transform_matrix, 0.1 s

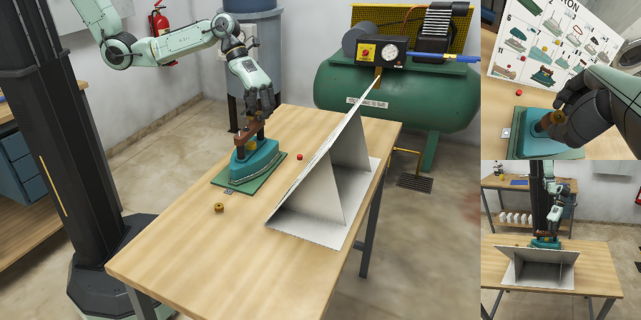R 643 -47 982, -1 0 -100, 70 -71 0, 27, tips 20 33 149, 31 79 150, 8 79 149, -13 51 68. Base. Camera 810 -1003 1433, -20 82 -54, 98 20 -7
matrix: 0.713 0.701 -0.009 0.643 0.701 -0.713 -0.004 -0.047 -0.009 -0.004 -1.000 0.982; gripper: 0.027; thumb: 0.020 0.033 0.149; index: 0.031 0.079 0.150; middle: 0.008 0.079 0.149; ring: -0.013 0.051 0.068
base: 0.000 0.000 0.000

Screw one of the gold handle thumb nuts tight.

matrix: 0.476 0.879 -0.003 0.643 0.879 -0.476 0.001 -0.047 -0.001 -0.003 -1.000 0.983; thumb: 0.019 0.033 0.149; index: 0.031 0.079 0.149; ring: -0.013 0.049 0.077
